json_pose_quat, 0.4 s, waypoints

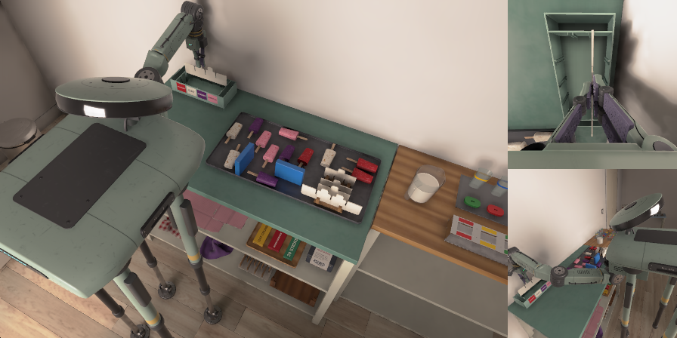R 828 260 136, 1 0 -100, 100 0 1, 2. Base. Camera -288 -557 1124, 55 26 -79, 45 -89 2
{"arm": {"position": [0.828, 0.260, 0.136], "rotation": [0.005, 0.707, 0.707, 0.002], "gripper": 0.002}, "base": [0.000, 0.000, 0.000]}

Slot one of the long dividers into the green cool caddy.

{"arm": {"position": [0.827, 0.260, 0.094], "gripper": 0.000}, "base": [0.000, 0.000, 0.001]}
